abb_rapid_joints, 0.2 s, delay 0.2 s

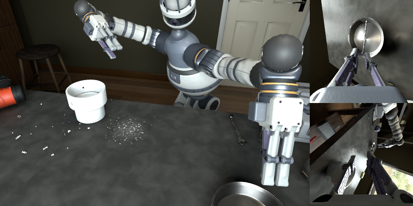R joints 135 23 100 75 -36 -64 39, 439 79 190, -11 86 -49, -21 47 86, 30. L joints 161 73 78 54 -113 -96 -64, 396 699 117, 33 39 -86, -49 -71 -50, 18. Torso joints 368. Camera 738 812 460, -46 -70 -54, -84 55 0
T_ROB_R: MoveAbsJ [134.7,23.4,99.6,75.3,-36.1,-64.5,39.4], vmax, fine, tool0;
T_ROB_R: g_MoveTo 30.1;
T_ROB_L: MoveAbsJ [160.6,73.4,77.9,53.6,-113.0,-95.7,-63.8], vmax, fine, tool0;
T_ROB_L: g_MoveTo 18.0;
Set_torso [368.5];

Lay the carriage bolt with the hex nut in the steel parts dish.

T_ROB_R: MoveAbsJ [134.6,23.5,99.5,75.5,-36.1,-64.4,39.4], vmax, fine, tool0;
T_ROB_L: MoveAbsJ [158.6,72.3,83.9,53.0,-115.9,-99.0,-64.6], vmax, fine, tool0;
